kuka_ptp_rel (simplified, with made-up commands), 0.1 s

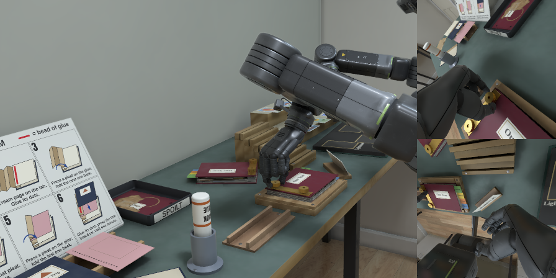R joints 102 62 -82 80 -44 111 -106, 417 -279 181, -69 71 -12, 17 0 -99, 26, tips 16 26 125, 21 67 126, 4 67 125, -12 68 121, -27 69 110. L joints 125 6 -115 102 95 -98 155, 457 52 59, 0 0 -100, -40 -92 0, 12, tips 15 -27 125, 15 -65 126, 6 -44 74, -10 -40 66, -22 -39 60. Torso joints 178. Base. Camera -93 1082 495, 57 -78 -26, -82 -57 -6

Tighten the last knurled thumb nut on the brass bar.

L: PTP_REL {A1 0.56, A2 1.81, A3 0.06, A4 3.57, A5 -4.10, A6 2.34, A7 -4.83}
L: GRIP(5.7)
L: SET_thumb({thumb_x 0.0, thumb_y -0.8, thumb_z -1.5})
L: SET_index({index_x 0.0, index_y 3.9, index_z -1.7})
L: SET_little({little_x 0.8, little_y 0.0, little_z -1.0})
